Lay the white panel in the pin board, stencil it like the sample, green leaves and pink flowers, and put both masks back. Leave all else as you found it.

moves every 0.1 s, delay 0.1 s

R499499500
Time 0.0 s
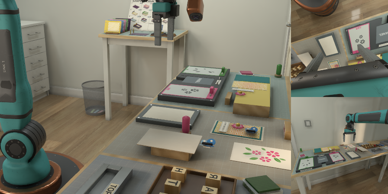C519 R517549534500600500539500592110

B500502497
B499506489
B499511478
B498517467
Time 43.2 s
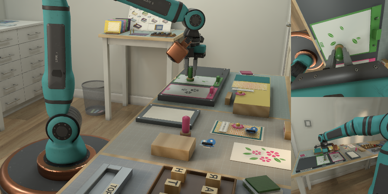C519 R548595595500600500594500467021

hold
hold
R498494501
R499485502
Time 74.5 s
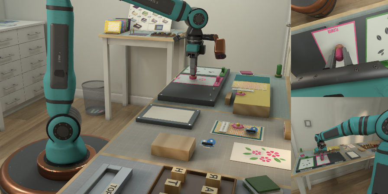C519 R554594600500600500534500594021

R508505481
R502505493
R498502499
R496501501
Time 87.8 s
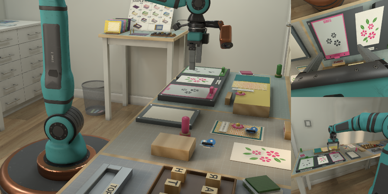C519 R549577565501600500533500594110

hold
hold
hold
hold
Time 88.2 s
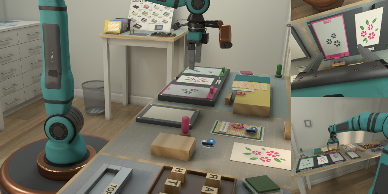C519 R549577565500600500533500594110

hold
hold
hold
hold
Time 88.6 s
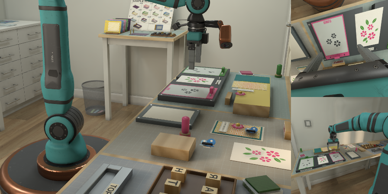C519 R549577565500600500533500594110

done
